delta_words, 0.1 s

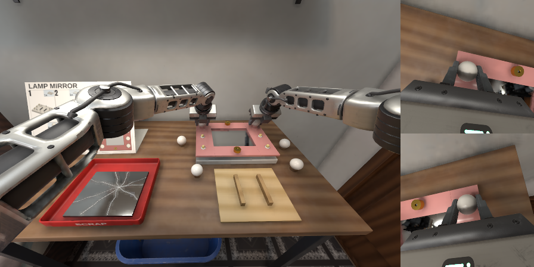R 269 332 563, -1 84 54, 100 0 2, 39. L 9 332 559, -1 86 51, 100 0 2, 39. Base. Head 6 35. Camera 1177, 0 58 82, 100 0 0

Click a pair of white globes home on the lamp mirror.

R down 1 tipnear 1 close 11 L left 1 down 1 away 1 tipnear 1 close 11 B500500500
